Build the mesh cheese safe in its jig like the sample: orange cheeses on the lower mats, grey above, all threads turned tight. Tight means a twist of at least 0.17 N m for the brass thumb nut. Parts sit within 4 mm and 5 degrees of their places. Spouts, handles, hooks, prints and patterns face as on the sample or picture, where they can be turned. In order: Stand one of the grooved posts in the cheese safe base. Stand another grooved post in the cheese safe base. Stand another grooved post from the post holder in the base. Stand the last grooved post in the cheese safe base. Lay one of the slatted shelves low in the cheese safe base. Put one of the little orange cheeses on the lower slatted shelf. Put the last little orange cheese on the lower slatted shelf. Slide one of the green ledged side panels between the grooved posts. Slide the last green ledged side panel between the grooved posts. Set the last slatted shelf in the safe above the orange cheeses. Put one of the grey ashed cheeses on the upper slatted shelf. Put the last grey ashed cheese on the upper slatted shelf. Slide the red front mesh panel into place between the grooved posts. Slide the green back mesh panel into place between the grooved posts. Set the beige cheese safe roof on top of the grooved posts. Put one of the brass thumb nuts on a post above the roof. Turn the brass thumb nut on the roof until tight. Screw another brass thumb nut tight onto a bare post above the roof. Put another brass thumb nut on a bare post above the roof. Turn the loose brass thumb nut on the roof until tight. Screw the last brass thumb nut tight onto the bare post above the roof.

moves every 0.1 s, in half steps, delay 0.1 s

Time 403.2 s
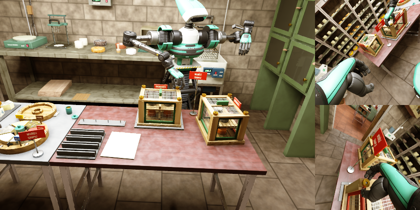C528 R538639581500600501588500452033t515523624i524571625m506570625r490540566l478539560e452574643 L660594652500600501535499594031t515476624i521430625m504430625r487429622l472427609e684582747

Rt500505500i500495500m500495500
Rt500504500i500495500m500495500
Rt500504500i500497500m500499500
Rt500501499i500499499m500498499
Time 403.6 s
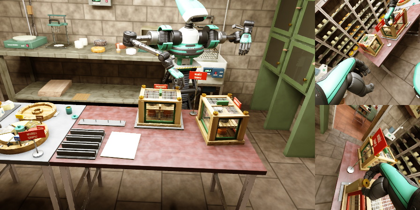C528 R538639581500600500588500452022t515528625i524565626m506565626r490540566l478539560e452574643 L660594652500600501535499594031t515476624i521430625m504430625r487429622l472427609e684582747

Rt502517495i499492497m500491496r500500499l501500498
Rt503531488i498484495m499484493r500500497
Rt505538482i497480493m499480491l501500497
Rm499481491r500500497
Rt504537482i496479492m499480491r500500497l501500498
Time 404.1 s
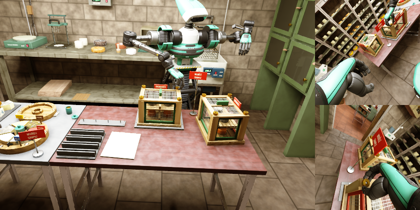C528 R538639581500600500588500452018t516531624i524564625m506564625r490540563l479539557e452574643 L660594652500600501535499594031t515476624i521430625m504430625r487429622l472427609e684582747

Rt504535483i497480492m499481491r500500497l500500498
R500500500500520500500t504533485i497481493m499482492r500500497l500500498
R500500500500552502500t503530487i497483494m500484493r500500497l500500498
R500500500500578502500t503525490i497486495m500486494l500501498
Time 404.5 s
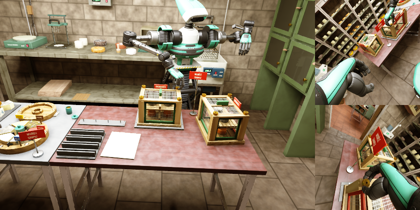C528 R538639582500600501580501439017t514531624i524564625m505564625r490540559l479540554e451575644 L660594652500600501535499594031t515476624i521430625m504430625r487429622l472427609e684582747

R500500500500588500500t503519494i498489497m500489496r500501498l500501498
R500500500500590500500l500501498
R500500500500590500500t504521493m500488495r500501499
R500500498498574500500t505520493r499501499l500501499
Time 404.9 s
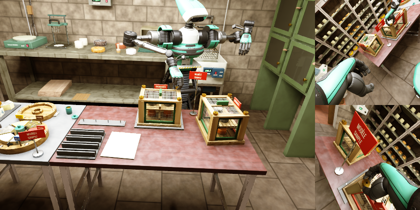C528 R539639582500600501531501405018t512531624i524563625m506564626r490541557l478541552e454574640 L660594652500600501535499594031t515476624i521430625m504430625r487429622l472427609e684582747

R498500498498540500500t506519494i498490497m500489496
Rt508519493i498492497r500501499
Rm499489495r500502499
Rt509519494
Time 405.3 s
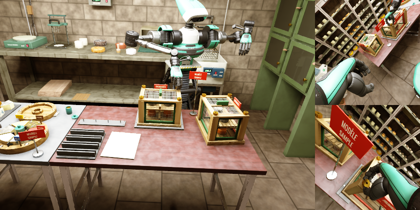C528 R539639582500600500514500401018t511530624i525562625m507564626r490542556l478542551e457573637 L660594652500600501535499594031t515476624i521430625m504430625r487429622l472427609e684582747

R498500498502508500500t509524492i497489496m499486494
R498500498502540500500t510527490i497487496m499485494
R498498500500568500500t510528489m498485493
R498498500500558500500
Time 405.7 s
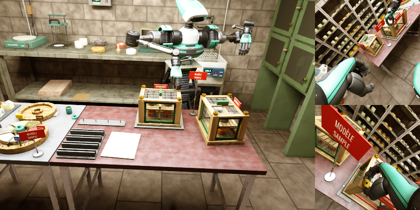C528 R539639582500600500491500400017t511531624i525562625m507564625r490543556l478542551e461572633 L660594652500600501535499594031t515476624i521430625m504430625r487429622l472427609e684582747

Rt511527490
Rt513525491i497489496m500486494
R496498501500502500500t514524491i497490496
Rt514522492i497491496m500488495
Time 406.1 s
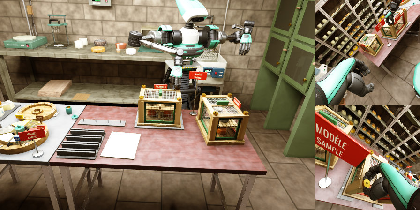C528 R539639581500600500480500402017t510531624i525561625m507564625r490543556l478542551e463572630 L660594652500600501535499594031t515476624i521430625m504430625r487429622l472427609e684582747

Rt514521493i497491497
R496500501500516500500t514520493i497492497m499489495
R496500501502542500500t514521493i498491497m499488495e534490473
R498500500502548500500
